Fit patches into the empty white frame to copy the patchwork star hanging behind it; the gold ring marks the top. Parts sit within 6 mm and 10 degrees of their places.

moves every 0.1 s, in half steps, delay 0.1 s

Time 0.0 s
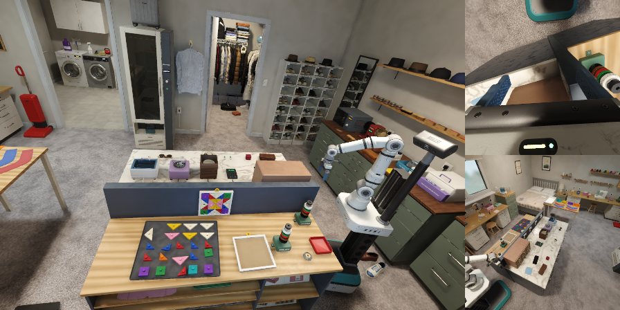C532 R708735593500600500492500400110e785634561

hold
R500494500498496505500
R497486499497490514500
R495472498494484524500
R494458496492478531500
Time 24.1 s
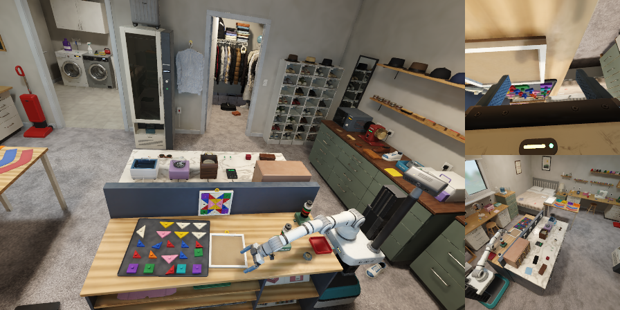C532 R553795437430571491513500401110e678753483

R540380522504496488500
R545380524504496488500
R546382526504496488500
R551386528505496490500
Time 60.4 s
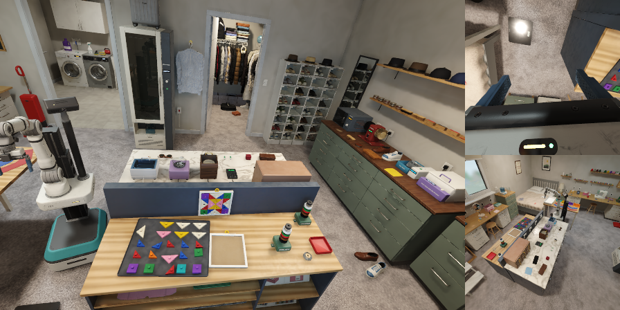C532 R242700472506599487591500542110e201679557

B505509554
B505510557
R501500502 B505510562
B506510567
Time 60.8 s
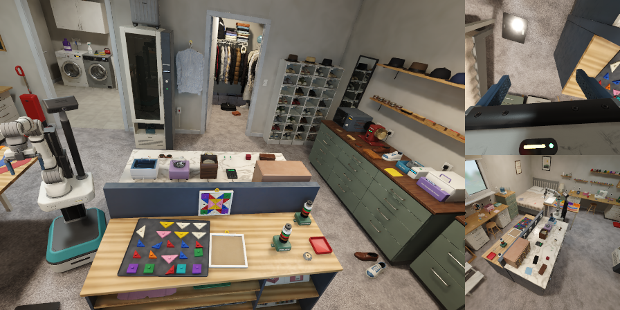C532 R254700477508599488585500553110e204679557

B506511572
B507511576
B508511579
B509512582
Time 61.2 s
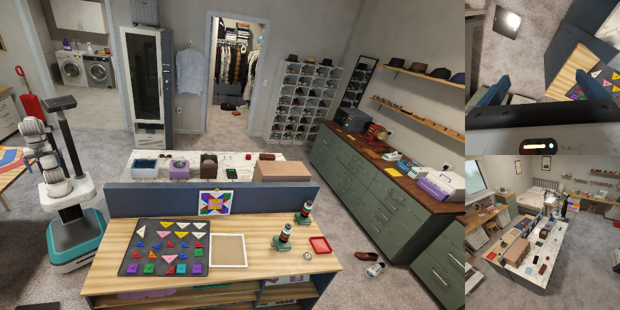C532 R269700487510599489576500565110e207679558

B509512584
R500500500 B509512586
B509513589
B509513593
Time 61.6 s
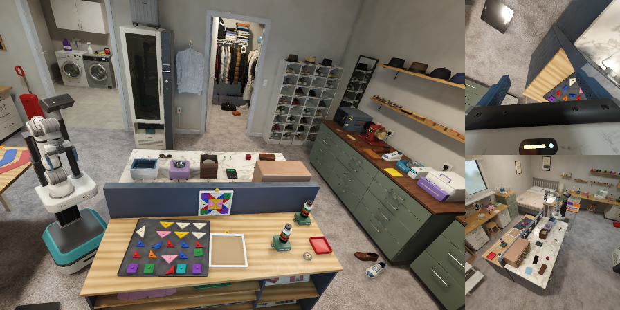C532 R286700502511599491562500579110e211679559

B509513595
B509515598
R503500503 B510516597
B508514596
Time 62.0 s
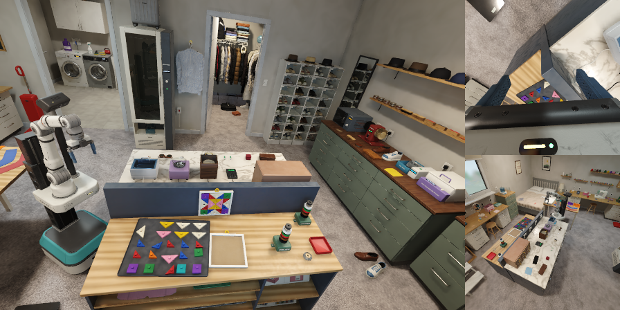C532 R303700523513599494542500591110e217679561

B508516598
B509518598
B506515599
B508518602
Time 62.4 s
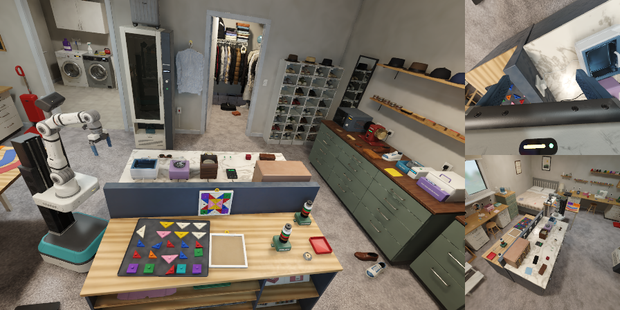C532 R315700549514599497518500598110e221679564

B510521599
B505515590
B504517595
B505522593
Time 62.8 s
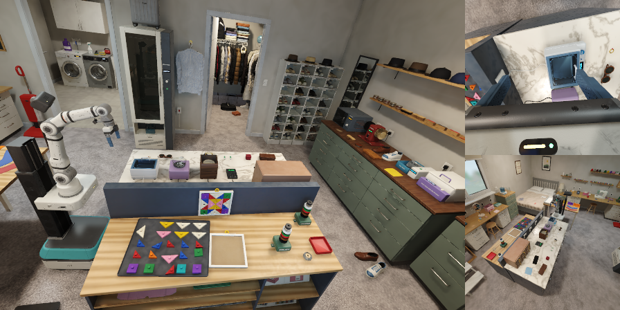C532 R319699578515599502491499600110e226679569

B502518595
B504521603
B508525598
B504519590
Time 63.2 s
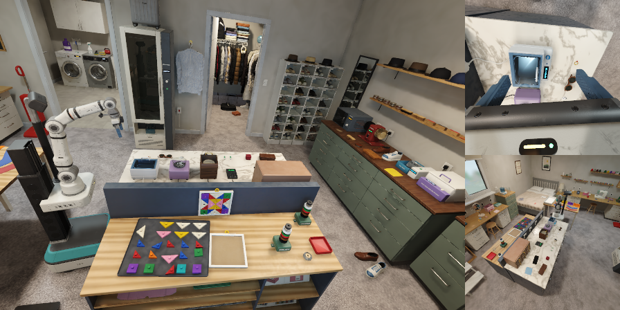C532 R317700613514599505464500593110e229679576

B506521597
B509525594
B507520592
B508521597
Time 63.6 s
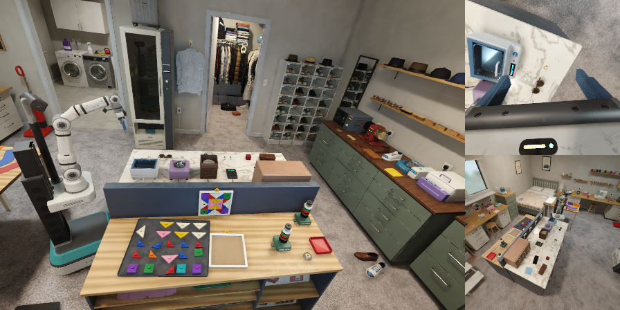C532 R305701640511599507442501581110e229679582

B512526594
B509521590
B510521595
B515526587
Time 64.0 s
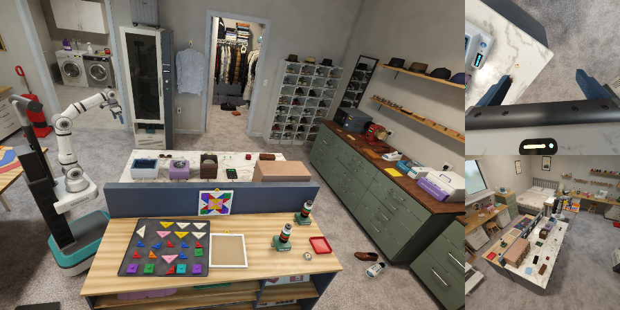C532 R286699660509599512422499563110e228679587

B511520580
R510494479 B510520580
B510524578
B506521581
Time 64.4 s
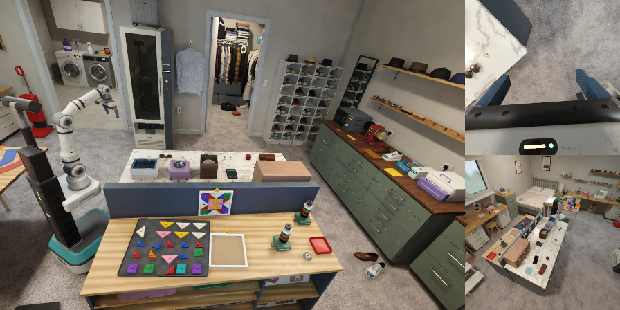C532 R265700682506599513410500543110e226679595

B505522587
B507526579
B504523574
B504523576
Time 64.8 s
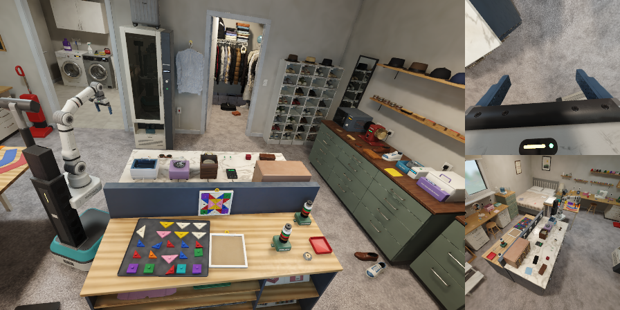C532 R242701694503599513402500522110e223679600

B507527568
B504524561
B503524561
B504527556
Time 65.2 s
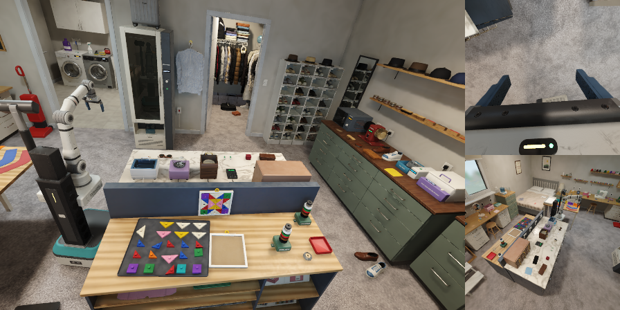C532 R221699698500599515400500502110e220679604

B501526555
B501526557
B501529549
B500528545
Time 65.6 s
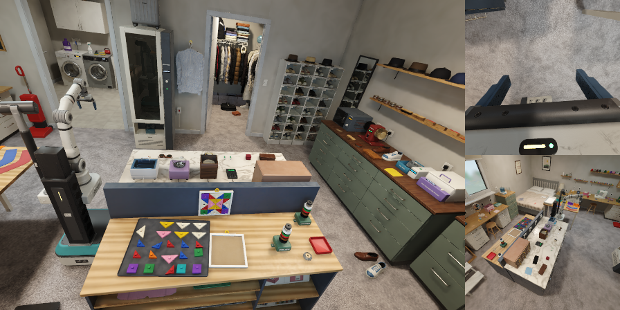C532 R202700701498599514401500487110e216679607

B499528546
B500529545
B499529543
B501529543
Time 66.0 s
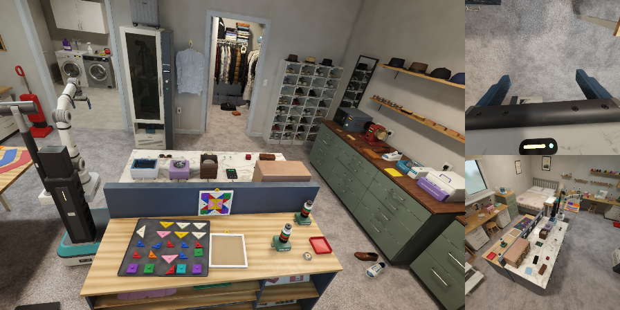C532 R191700700497599514403500477110e214679608

R500500500 B502530537
B502530533
B502530527
B503531523
